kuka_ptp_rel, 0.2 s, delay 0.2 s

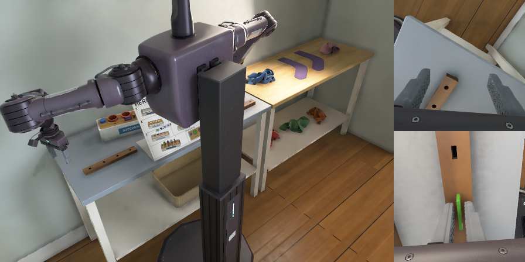R joints 80 91 -133 89 -36 1 9, 253 -551 40, 0 0 -100, -98 17 0, 13. L joints 79 64 -99 91 -71 -5 43, 463 368 157, 0 0 -100, 96 28 0, 75. Torso joints 868. Base. Camera -640 667 985, 56 -58 -59, -73 -68 -4

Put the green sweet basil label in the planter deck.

R: PTP_REL {A1 -0.05, A2 -0.07, A3 -0.02, A4 -0.07, A5 0.06, A6 0.04, A7 0.03}
R: GRIP(0.0)
